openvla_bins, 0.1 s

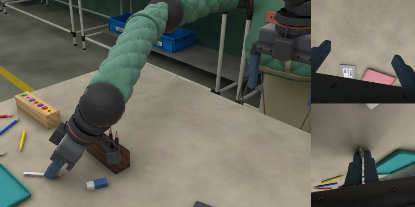R -226 147 756, -59 70 41, -8 45 -89, 6. L 249 -27 687, 0 87 49, 78 31 -55, 110. Camera 512, 0 -87 -49

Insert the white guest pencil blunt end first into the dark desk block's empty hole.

128 123 124 121 133 131 11 128 128 128 128 128 128 255
